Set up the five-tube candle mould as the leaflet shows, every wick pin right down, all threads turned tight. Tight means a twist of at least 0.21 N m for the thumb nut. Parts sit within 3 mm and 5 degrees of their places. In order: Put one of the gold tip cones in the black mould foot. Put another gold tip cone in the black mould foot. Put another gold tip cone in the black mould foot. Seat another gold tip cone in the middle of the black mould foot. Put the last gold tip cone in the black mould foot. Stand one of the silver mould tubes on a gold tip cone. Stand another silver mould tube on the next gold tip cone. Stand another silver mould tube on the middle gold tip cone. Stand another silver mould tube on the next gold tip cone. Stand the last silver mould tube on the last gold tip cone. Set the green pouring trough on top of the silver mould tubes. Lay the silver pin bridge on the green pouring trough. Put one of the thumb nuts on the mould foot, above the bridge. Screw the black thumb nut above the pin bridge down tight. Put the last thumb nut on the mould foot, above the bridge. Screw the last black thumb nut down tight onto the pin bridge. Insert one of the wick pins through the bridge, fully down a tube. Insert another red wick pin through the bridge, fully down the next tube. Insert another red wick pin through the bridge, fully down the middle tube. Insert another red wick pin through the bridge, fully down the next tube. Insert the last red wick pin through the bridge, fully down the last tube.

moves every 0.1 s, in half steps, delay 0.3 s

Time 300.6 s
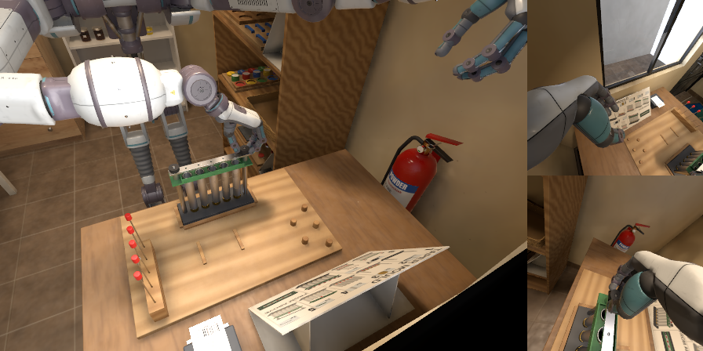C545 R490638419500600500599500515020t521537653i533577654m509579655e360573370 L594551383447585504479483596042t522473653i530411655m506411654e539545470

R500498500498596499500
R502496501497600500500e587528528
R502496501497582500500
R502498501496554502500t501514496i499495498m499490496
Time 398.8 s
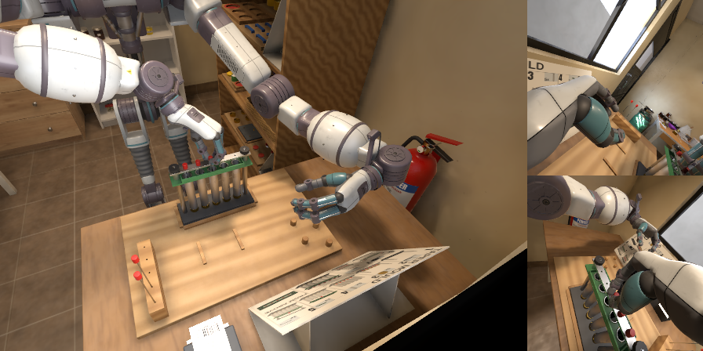C545 R465639408503600501593497463003t521545653i533566655m509571655e345538369 L529631364408535515521513597042t522473653i530411655m506411654e513621464

Rt500499500i500501500m500501500
hold
Rt500498500i500501500m500501500
Rt500498500i500502500m500501500
Rt500495500i500504500m500504500
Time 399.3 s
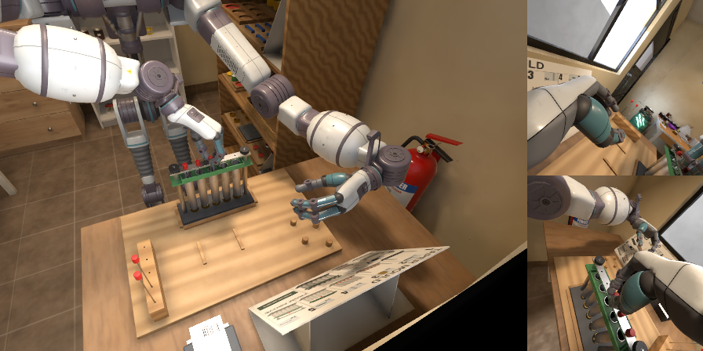C545 R465639409503600501593497463003t521545653i534566655m509571655e345538369 L529632364408535515521513597042t522473653i530411655m506411654e513621464

Rt500491500i500511500m500508500
Rt501489501i501515500m500509500
Rt501490501i500514500m501508500
R500498500t500499500i500510500m501501500
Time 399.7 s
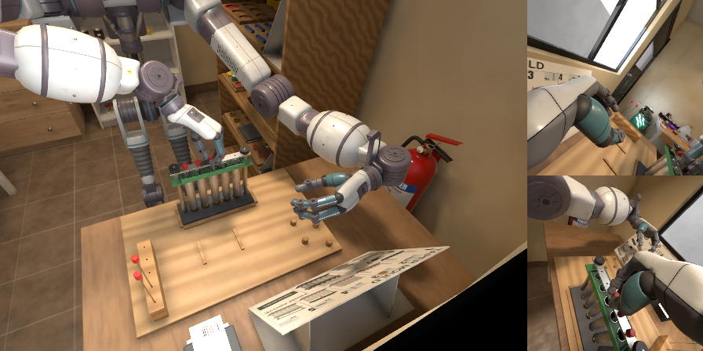C545 R465639409503600501593497463006t521544653i533568654m508573655e345538369 L529632364408535515521513597042t522473653i530411655m506411654e513621464

R501488498500498500500t500503500m500497500
R499474494t500502500i500501500m500498500
R495466476500492500500i500497501
R491464456499486502500i500496501
